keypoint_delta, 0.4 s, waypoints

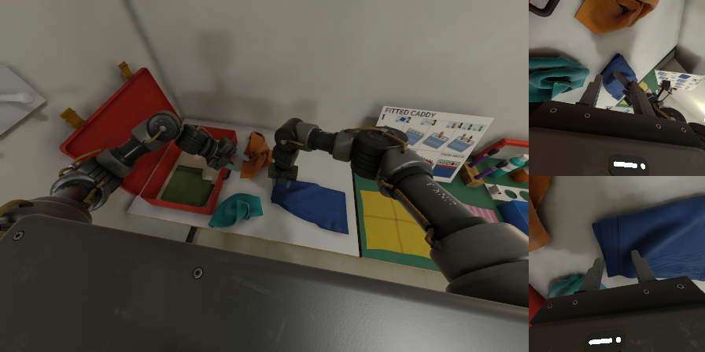R 72 678 382, 0 100 0, 99 0 -17, 50. L -92 564 409, 64 76 11, 68 -62 39, 49. Base. Head 10 58. Camera 1545, 0 85 53, 100 0 0

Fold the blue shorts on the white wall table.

R489514502504502498513496497 L499500500 B500500500
